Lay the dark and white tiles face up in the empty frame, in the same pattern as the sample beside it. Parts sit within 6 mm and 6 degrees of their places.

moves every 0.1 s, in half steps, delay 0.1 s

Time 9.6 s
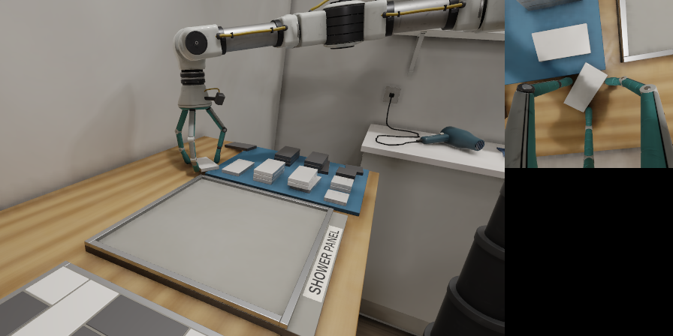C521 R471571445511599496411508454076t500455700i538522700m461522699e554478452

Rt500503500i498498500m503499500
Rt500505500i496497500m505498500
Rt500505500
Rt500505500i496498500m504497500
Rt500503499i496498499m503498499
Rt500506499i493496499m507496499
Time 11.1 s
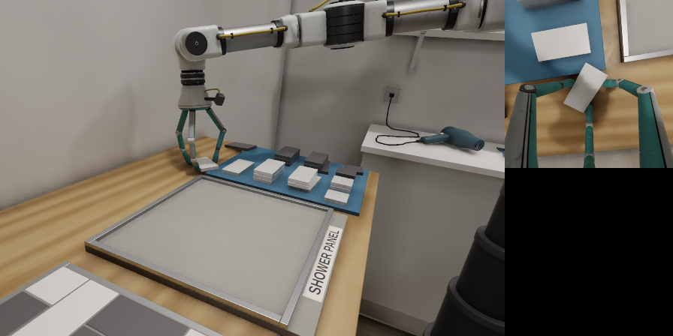C521 R471571444511599496411508455062t500461699i531519699m469519699e554478452

R541448458502516501500e518460567
R565436435503526499500
R588436409505536497500i498494499
R607444389506544494500
R620458377506548494500e524468550
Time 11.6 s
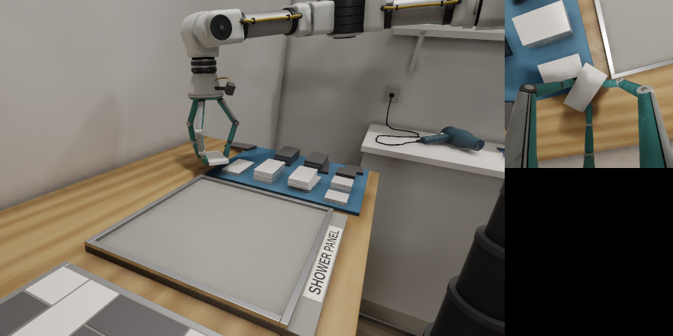C521 R483561432511599497405510470062t500461699i531519699m469519699e560470467

R623472372505550491500e517476533
R626484370505552491500e510484520
R626492370505552491500e504494508
R626498370503552490500e500500500
R626504370503552490500e497504495
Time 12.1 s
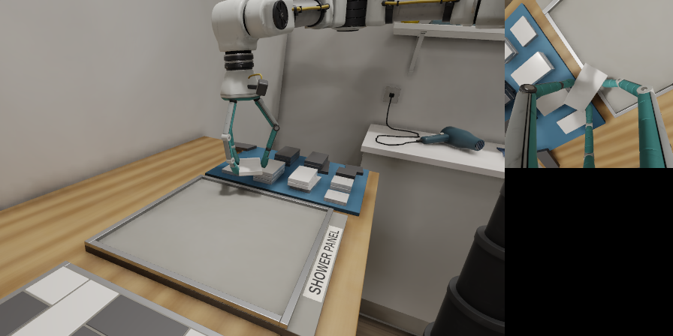C521 R506558408514599496401514504062t500461699i531519699m469519699e562467471

R622510375503552490500e494510487
R613518383503548490500e491516482
R598520399501542492500e488520477
R579522416501534492500
R557518441500524494500
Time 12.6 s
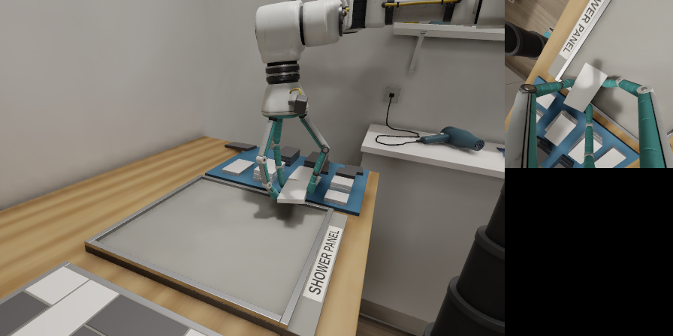C521 R527561386518598493408519533062t500461699i531519699m469519699e560469468

R538512462499516496500
R522506478
hold
hold
hold
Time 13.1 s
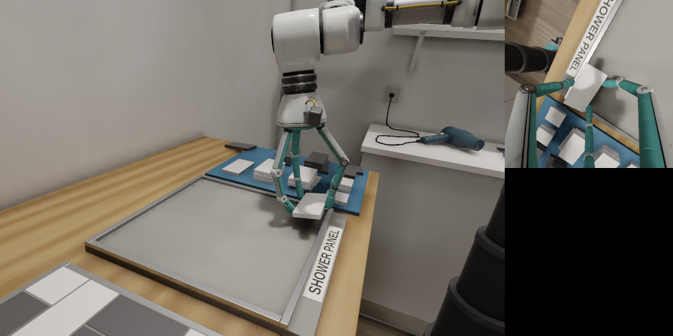C521 R531563381519598491411521539062t500461699i531519699m469519699e559471466

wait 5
R499498497
hold
hold
hold
R499506497502500501500
R497514497
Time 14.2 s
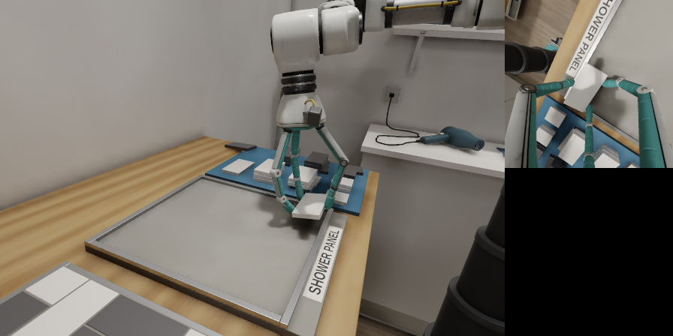C521 R531563381519598491411521539062t500461699i531519699m469519699e559471466

R497520497
R499522497
R500518500
R503516503
R503510503
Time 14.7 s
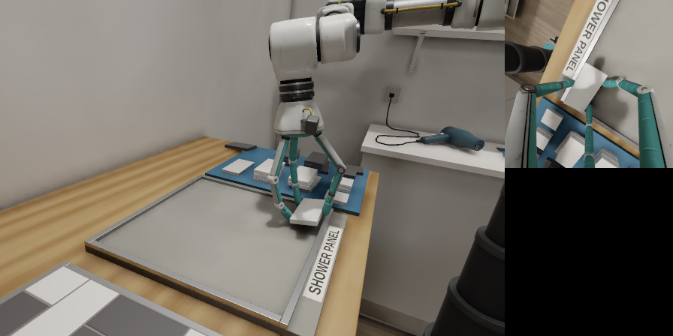C521 R530567381519598492411521540062t500461699i531519699m469519699e559473465

R504508501t500505500i499496500m501496500
Rt500502500i500499500m500499500
Rt500499500i501500500m499500500
Ri501501500m499501500
Rt500499500i502501500m498501500
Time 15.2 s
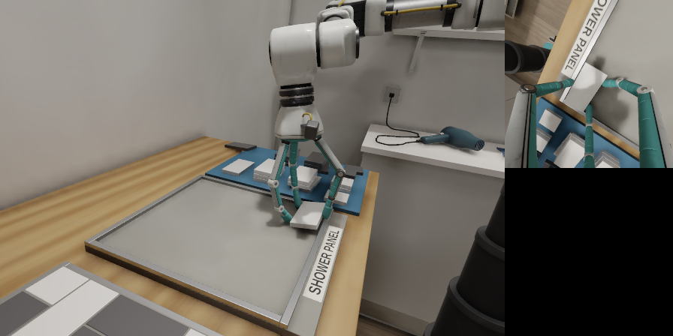C521 R531568382519598492411521540063t500459700i531519699m469519699e559474466

Rt500498500i503502500m497502500
Rt500497500i505502500m495503500
Rt500498500i505503500m495503500
Rm495503500
Ri503502501
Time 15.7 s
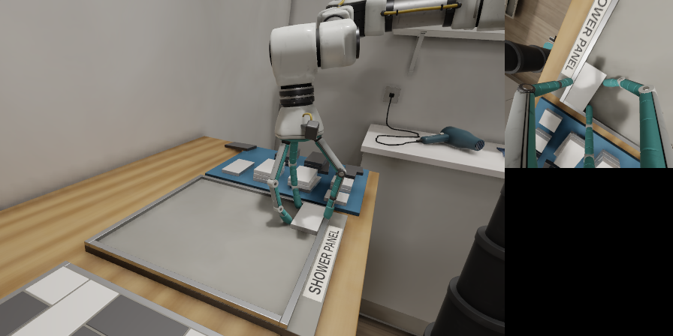C521 R531568382519598492411521540070t500457700i535521699m465521699e559474466

Rm496502501
hold
R501500498i503502500
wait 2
R503488499501496498500t500505500i497498501m502498501
R504474501500488500500t500505499i495496500m505496500
R508458502502472501500t500506499i492495499m508495499
R515448507501456503500t500506499i492495499m508495498
